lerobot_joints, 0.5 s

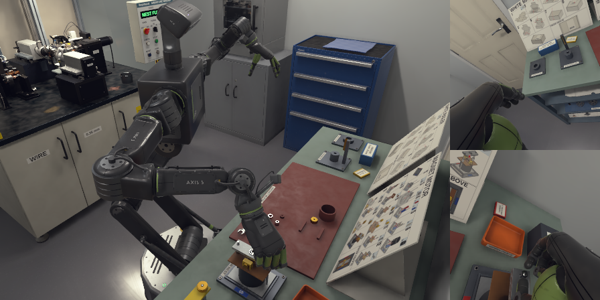R joints 108 96 -113 110 53 -70 68, 396 -550 114, -1 0 -100, 69 -73 -1, 6, tips 18 31 107, 18 62 108, 6 43 74, -10 40 66, -22 39 59. L joints 81 82 -39 136 90 -98 52, 333 302 306, 0 0 -100, -100 0 0, 96, tips 15 12 123, 21 -106 124, 4 -106 125, -13 -107 122, -28 -104 102. Torso joints 436. Base. Camera 376 -1083 775, -13 84 -53, 99 15 -1
{"right_j1.pos": 108.3, "right_j2.pos": 96.2, "right_j3.pos": -113.2, "right_j4.pos": 109.8, "right_j5.pos": 52.9, "right_j6.pos": -70.0, "right_j7.pos": 67.9, "right_grip.pos": 7, "right_thumb_x.pos": 17.7, "right_thumb_y.pos": 31.5, "right_thumb_z.pos": 106.7, "right_index_x.pos": 17.7, "right_index_y.pos": 62.2, "right_index_z.pos": 108.5, "right_middle_x.pos": 6.2, "right_middle_y.pos": 43.5, "right_middle_z.pos": 74.0, "right_ring_x.pos": -9.8, "right_ring_y.pos": 40.1, "right_ring_z.pos": 65.8, "right_little_x.pos": -21.6, "right_little_y.pos": 39.2, "right_little_z.pos": 59.5, "left_j1.pos": 81.0, "left_j2.pos": 82.4, "left_j3.pos": -38.5, "left_j4.pos": 136.5, "left_j5.pos": 90.5, "left_j6.pos": -98.0, "left_j7.pos": 51.6, "left_grip.pos": 100, "left_thumb_x.pos": 15.0, "left_thumb_y.pos": 12.0, "left_thumb_z.pos": 123.1, "left_index_x.pos": 21.1, "left_index_y.pos": -105.7, "left_index_z.pos": 124.2, "left_middle_x.pos": 4.0, "left_middle_y.pos": -106.2, "left_middle_z.pos": 125.3, "left_ring_x.pos": -12.6, "left_ring_y.pos": -106.9, "left_ring_z.pos": 121.5, "left_little_x.pos": -28.2, "left_little_y.pos": -104.4, "left_little_z.pos": 102.2, "t1.pos": 436.3, "forward.pos": 0.0, "left.pos": 0.0, "turn_left.pos": 0.0}

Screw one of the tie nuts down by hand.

{"right_j1.pos": 109.0, "right_j2.pos": 100.8, "right_j3.pos": -112.0, "right_j4.pos": 97.3, "right_j5.pos": 89.3, "right_j6.pos": -50.5, "right_j7.pos": -5.5, "right_grip.pos": 6, "right_thumb_x.pos": 17.7, "right_thumb_y.pos": 31.5, "right_thumb_z.pos": 106.7, "right_index_x.pos": 17.7, "right_index_y.pos": 61.7, "right_index_z.pos": 108.4, "right_middle_x.pos": 6.1, "right_middle_y.pos": 43.7, "right_middle_z.pos": 74.4, "right_ring_x.pos": -9.8, "right_ring_y.pos": 40.1, "right_ring_z.pos": 65.9, "right_little_x.pos": -20.5, "right_little_y.pos": 38.9, "right_little_z.pos": 59.3, "left_j1.pos": 81.0, "left_j2.pos": 82.4, "left_j3.pos": -38.5, "left_j4.pos": 136.5, "left_j5.pos": 90.4, "left_j6.pos": -98.0, "left_j7.pos": 51.6, "left_grip.pos": 100, "left_thumb_x.pos": 15.0, "left_thumb_y.pos": 12.0, "left_thumb_z.pos": 123.1, "left_index_x.pos": 21.1, "left_index_y.pos": -105.6, "left_index_z.pos": 124.2, "left_middle_x.pos": 4.0, "left_middle_y.pos": -106.2, "left_middle_z.pos": 125.3, "left_ring_x.pos": -12.6, "left_ring_y.pos": -106.9, "left_ring_z.pos": 121.5, "left_little_x.pos": -28.2, "left_little_y.pos": -104.3, "left_little_z.pos": 102.2, "t1.pos": 436.4, "forward.pos": 0.1, "left.pos": 0.1, "turn_left.pos": 0.0}
